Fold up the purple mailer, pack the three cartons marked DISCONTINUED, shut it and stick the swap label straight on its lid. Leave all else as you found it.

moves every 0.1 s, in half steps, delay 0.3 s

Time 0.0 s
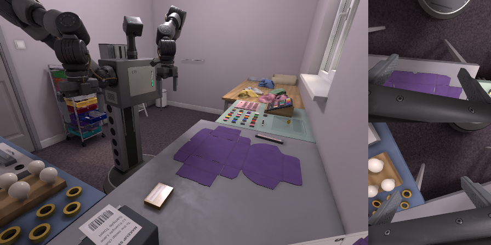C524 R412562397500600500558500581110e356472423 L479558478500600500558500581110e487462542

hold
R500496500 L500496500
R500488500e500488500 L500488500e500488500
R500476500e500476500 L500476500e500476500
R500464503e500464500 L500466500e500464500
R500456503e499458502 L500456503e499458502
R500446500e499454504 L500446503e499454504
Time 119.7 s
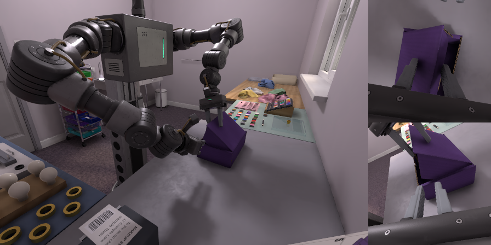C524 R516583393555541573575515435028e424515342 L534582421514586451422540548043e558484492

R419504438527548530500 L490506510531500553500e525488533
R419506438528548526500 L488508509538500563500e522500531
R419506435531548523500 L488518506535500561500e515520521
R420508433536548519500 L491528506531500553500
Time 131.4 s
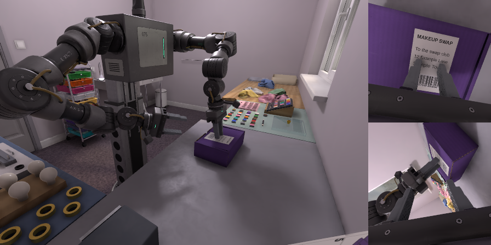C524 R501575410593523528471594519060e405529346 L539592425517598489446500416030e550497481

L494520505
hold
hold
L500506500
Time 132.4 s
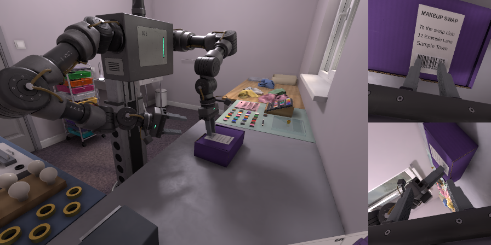C524 R501575410593523528471594519060e405528346 L533591429517598489446500416034e550495481

L547414577488502513500
L551426585488504516500
L535456561e538474600
L512484524
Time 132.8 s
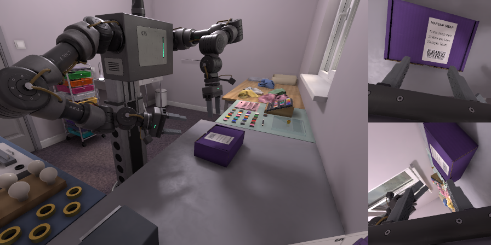C524 R500575410593523528471594519060e405528346 L538567438511598481445490417070e564479502

hold
L499498494500500500500
hold
hold
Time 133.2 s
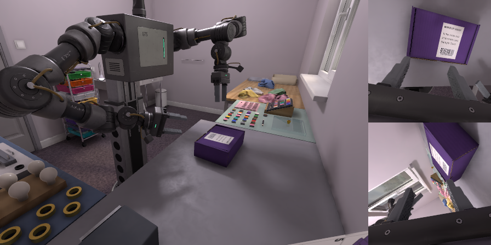C524 R501575411593523528471594519060e405529346 L544560449505597477444483419070e569475515

hold
R500500500
hold
hold
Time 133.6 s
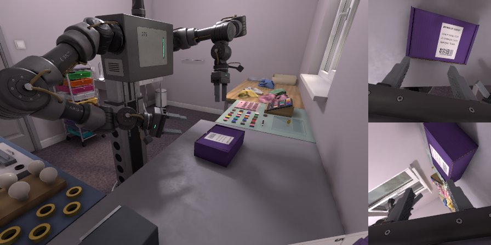C524 R501575410593523528471594519060e405529346 L544559448505597477444483419070e569475515

hold
hold
L500500500
hold
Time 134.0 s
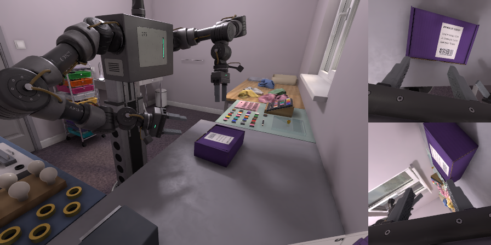C524 R501575410593523528471594519060e405529346 L544559448505597477444483419070e569475515

hold
hold
hold
hold
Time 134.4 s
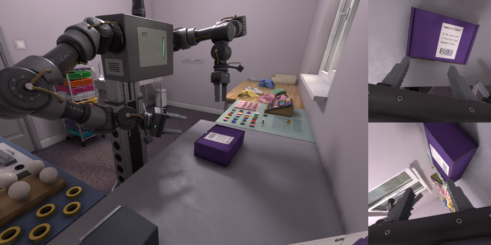C524 R501575410593523528471594519060e405529346 L544559448505597477444483419070e569475515

hold
hold
hold
hold
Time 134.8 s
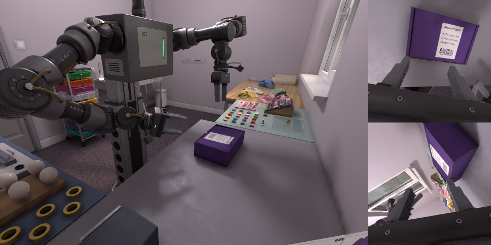C524 R501575410593523528471594519060e405529346 L544559448505597477444483419070e569475515

done
